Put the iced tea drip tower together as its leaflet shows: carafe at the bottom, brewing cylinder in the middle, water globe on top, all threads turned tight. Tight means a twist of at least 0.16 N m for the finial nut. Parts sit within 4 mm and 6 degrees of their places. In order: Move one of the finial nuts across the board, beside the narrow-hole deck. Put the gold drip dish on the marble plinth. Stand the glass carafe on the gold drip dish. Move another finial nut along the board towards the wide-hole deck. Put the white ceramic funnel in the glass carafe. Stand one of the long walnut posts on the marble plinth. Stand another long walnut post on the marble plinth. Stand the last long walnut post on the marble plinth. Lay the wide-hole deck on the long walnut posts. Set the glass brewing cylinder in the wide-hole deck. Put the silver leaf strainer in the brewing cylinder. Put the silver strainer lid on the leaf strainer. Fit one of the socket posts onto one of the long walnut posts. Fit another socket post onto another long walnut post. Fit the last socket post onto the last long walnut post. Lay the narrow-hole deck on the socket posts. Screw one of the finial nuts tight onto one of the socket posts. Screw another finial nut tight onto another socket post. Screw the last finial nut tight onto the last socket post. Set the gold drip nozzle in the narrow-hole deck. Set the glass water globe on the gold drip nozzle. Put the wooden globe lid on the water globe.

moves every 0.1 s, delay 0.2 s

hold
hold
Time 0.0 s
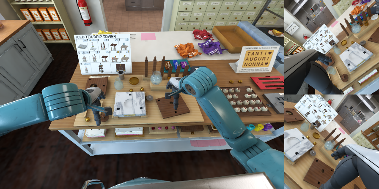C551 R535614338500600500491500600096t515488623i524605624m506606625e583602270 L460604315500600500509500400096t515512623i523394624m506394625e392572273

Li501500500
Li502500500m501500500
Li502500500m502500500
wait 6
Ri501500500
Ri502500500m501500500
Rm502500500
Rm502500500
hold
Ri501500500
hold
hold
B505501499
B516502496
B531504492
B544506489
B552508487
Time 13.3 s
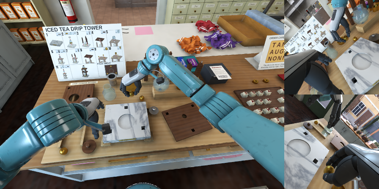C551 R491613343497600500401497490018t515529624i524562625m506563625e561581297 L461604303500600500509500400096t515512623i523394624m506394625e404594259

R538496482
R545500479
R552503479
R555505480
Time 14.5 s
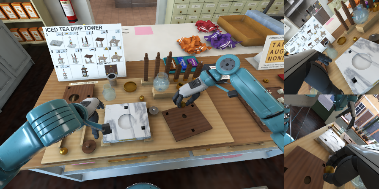C551 R553615329497600500401497490018t515529624i524562625m506563625e607583273 L461604303500600500509500400096t515512623i523394624m506394625e404594259

R552508514
R549510514
R541513512
R533515510
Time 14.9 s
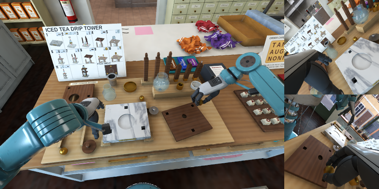C551 R573619334496600500401496490018t515529624i524562625m506563625e611579272 L461604303500600500509500400096t515512623i523394624m506394625e404594259

R524519507
R517521505
R510520503
R504518502
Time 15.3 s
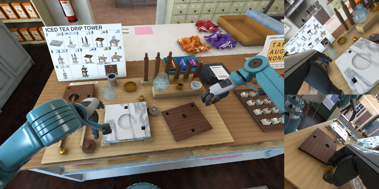C551 R585628338497600500401496490018t515529624i524562625m506563625e610578274 L461604303500600500509500400096t515512623i523394624m506394625e404594259

R501511501
R500504500
hold
hold
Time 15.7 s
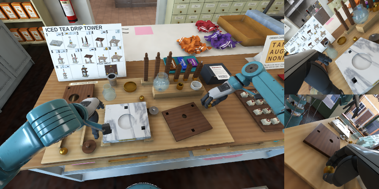C551 R585632338497600500401497490018t515529624i524562625m506563625e609579275 L461604303500600500509500400096t515512623i523394624m506394625e404594259

hold
R500501500
R500503500
R500504500
R500503500
R500502500
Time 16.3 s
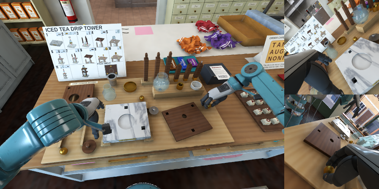C551 R585633338497600500401497490018t515529624i524562625m506563625e609580275 L461604303500600500509500400096t515512623i523394624m506394625e404594259

R500502500
R500502500
hold
R500501500
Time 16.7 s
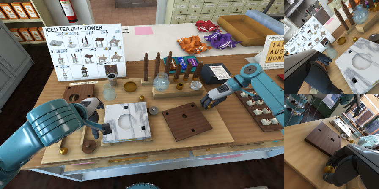C551 R585634338497600500401497490018t515529624i524562625m506563625e608580275 L461604303500600500509500400096t515512623i523394624m506394625e404594259

R500502500
hold
R500500500
hold
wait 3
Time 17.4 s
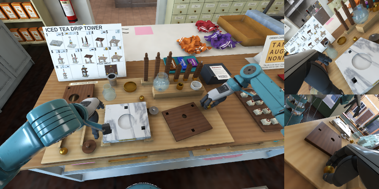C551 R585634338497600500401497490018t515529624i524562625m506563625e608580275 L461604303500600500509500400096t515512623i523394624m506394625e404594259

hold
Rt501510498i500496499m499496499 L495498503500504500500
Rt501504499i500499499m500498499 L488496507500508500500
Rt500499500i500501500m500501500 L482494512500514500500
Rt500498500 L478493514500519500500
Rt500498500i500501500m500502500 L474492516500524500500
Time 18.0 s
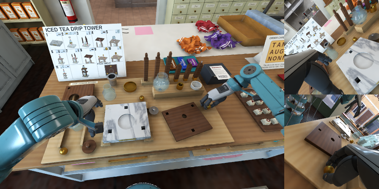C551 R585634338497600500401497490021t515528624i524563625m506565625e608580275 L455602307500600500494500400096t515512623i523394624m506394625e397590257

Rt500498500i500502500m500502500 L472491517500528500500
R500500500t500495500i499506500m500505500 L471490518500529500500
R500499500t500490500i499510500m500508500 L472490518500528499500
R500493500t500492500i500508500 L474491517500525499500
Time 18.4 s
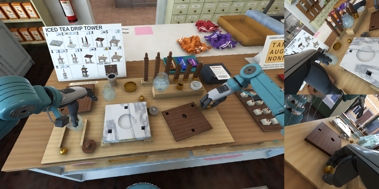C551 R585634338497600500401497490026t515526624i524566625m506567625e608580275 L445599313499600499459499409096t515512623i523394624m506394625e383579250

R500485500t500497500 L476492515501521499500
R499477500 L481493512501515500500
R497473499500502500500t500499500i500502500m500503500 L487495508500510500500
R491474497500504501500t500493500i500508500m500508500 L493498504
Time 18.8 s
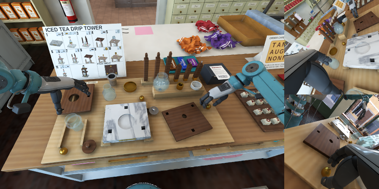C551 R585628338497600500401497490040t515519624i524574625m506574625e610579275 L435595320500600500433500425096t515512623i523394624m506394625e378572249

R485478494500505501500t500487500i500513500m500513500
R476483491500507500500t500484500i500516500m500516500 L500500500500500501500
R467486488499509500500t500482500i500517500m500517500
R457489485499511500500t500486500i500511500m500513500
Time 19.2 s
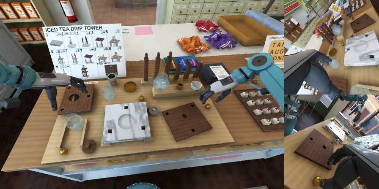C551 R579618336497600500400497498065t515507624i524587626m506587626e613578271 L433594321500600500430500428096t515512623i523394624m506394625e378572250

R450492483500513500500i500507500
R445496480500516500500
R444498480500517501500
R446499484500516501500
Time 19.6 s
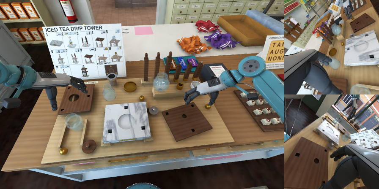C551 R558615329499600501402499517091t515493624i524600626m506600626e613582266 L433594321500600500430500428096t515512623i523394624m506394625e378572250

R451499489500515501500
R456499494500514501500
R459499498500513500500
R461499503500513500500
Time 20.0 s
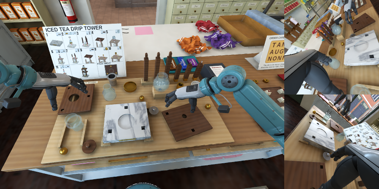C551 R537614324498600501408498539092t515493624i524600626m506600626e606589266 L433594321499600500430499428096t515512623i523394624m506394625e378572250

R463499507500512500500
R464500512500512500500
R464500518500513500500
R466500523500514500500
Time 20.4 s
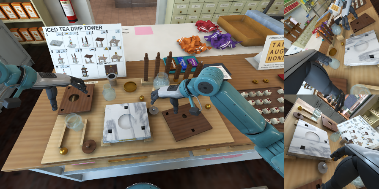C551 R521614327499600501417499556092t515493624i524600626m506600626e593594273 L433594321499600500430499428096t515512623i523394624m506394625e378572250

R467499527500513500500
R470499532500513500500
R472500537501514500500
R470501543501516500500
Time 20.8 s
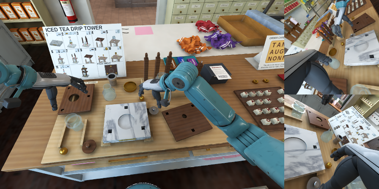C551 R506614338499600500430499571092t515493624i524600626m506600626e577595282 L433594321499600500430499428096t515512623i523394624m506394625e378572250

R468502548500517500500e460479526
R469504548500515500500e461475525
R473506545501513500500e461477519
R477510538501511500500e463480512
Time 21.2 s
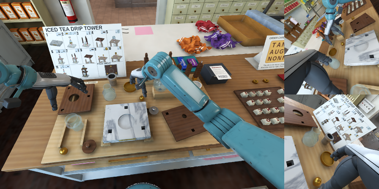C551 R493615357500600499448500585092t515493624i524600626m506600626e559587292 L433594321499600500430499428096t515512623i523394624m506394625e378572250

R480514531501510500500e469478510
R486519523501508501500e478481508
R492522516501506501500e485486505
R497522508e492493504 L500501500
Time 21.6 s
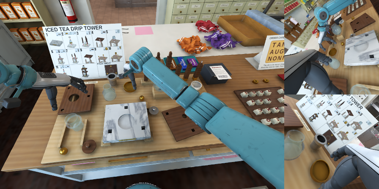C551 R484620371500600500461500592092t515493624i524600626m506600626e545578297 L433594321499600500430500428096t515512623i523394624m506394625e378572250

R499518503501502500500e498497502
R501512501
R501504501
hold
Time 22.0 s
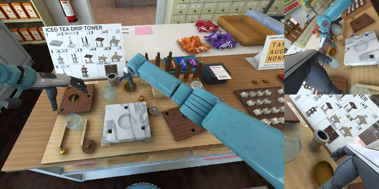C551 R483628373500600500464500593092t515493624i524600626m506600626e543575298 L433595321500600500430500428096t515512623i523394624m506394625e378572250

hold
R500503500
R500506500e501498501
R500508499e501498501
R501509500e500498501
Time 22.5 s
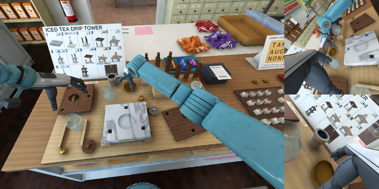C551 R483629373500600500464499593092t515493624i524600626m506600626e543575298 L433595321500600500430500428096t515512623i523394624m506394625e378572250

R500509500e499499500 L500500500
R499506500t500503500i500498500m500498500e499499501
R499504500t500509500i500493500m500492500e500498501
R500502500t500512500i500489500m500489500e501498501
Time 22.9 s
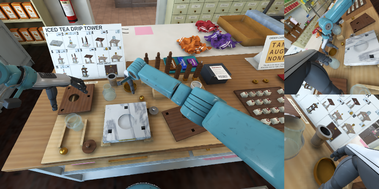C551 R483632373500600501464499593091t515493624i524600626m506600626e543575298 L433595321500600500430499428096t515512623i523394624m506394625e378572250

Rt500512500i500490500m500489500e501498501
R500500500t500505500i500497500m500495500
Ri500501500m500499500
Rt500511500i499497500m500496499
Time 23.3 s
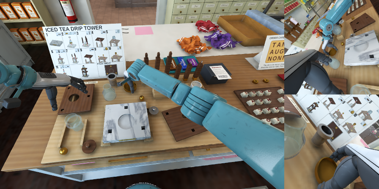C551 R483633373500600501464499593071t515504624i524590626m506590626e543574299 L433594321500600500430500428096t515512623i523394624m506394625e378572250

Rt501519499i499492500m500492499
Rt501521499i499491500m500490499
R500498500t501521499i499490500m500488499
R500492500i499489500
R500484498e510493506
R500479494
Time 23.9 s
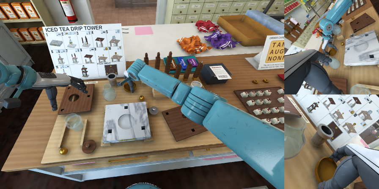C551 R483632373500600501464499593069t515506624i524589626m506589625e543574299 L433595321500600500430500428096t515512623i523394624m506394625e378572250

R500477488
R500477477
R500478466
R500481457
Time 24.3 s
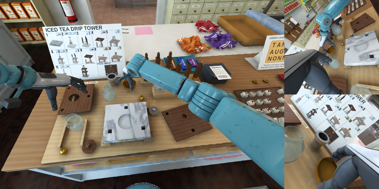C551 R483621366500600501464499593069t515506624i524589626m506589625e551573300 L433595321500600500430500428096t515512623i523394624m506394625e378572250

R500484450e522509496
R500487445e519509495
R499490442e514511493
R499494443e508513492
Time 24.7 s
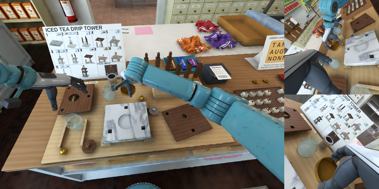C551 R483615344499600502464498593069t515506624i524589626m506589625e561578299 L433595321500600500430500428096t515512623i523394624m506394625e378572250

R499498445e504513491
R500503453e502513491
R500507462e500512491
R499514472e500512491
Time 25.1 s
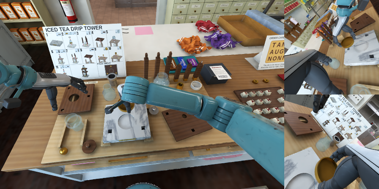C551 R483614324499600501464498593069t515506624i524589626m506589625e564583295 L433595321500600500430500428096t515512623i523394624m506394625e378572250

R499518480
R500519488499499500500
R500516495
R500510499t500522498i500490500
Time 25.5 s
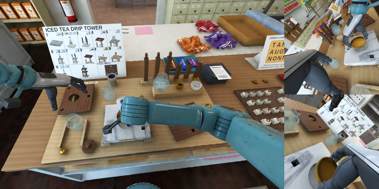C551 R483621315500600501464499593069t515506624i524589626m506589625e564588291 L433595321500600500430500428096t515512623i523394624m506394625e378572250

hold
hold
hold
R500500501
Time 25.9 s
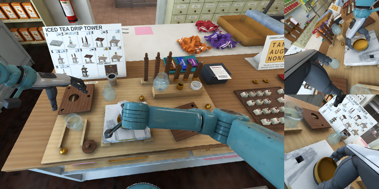C551 R483624315500600500464500593068t515506624i524589626m506589625e565589290 L433595321500600500430500428096t515512623i523394624m506394625e378572250

R500502501
R500503501
R500503500
R500503500
R500503500
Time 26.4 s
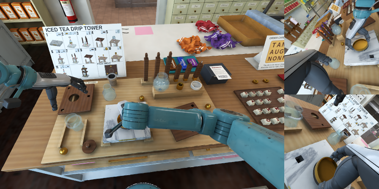C551 R483624315500600500464500593068t515506624i524589626m506589625e565589290 L433595321500600500430500428096t515512623i523394624m506394625e378572250

R500503500
R500503500
R500502500
R500502500
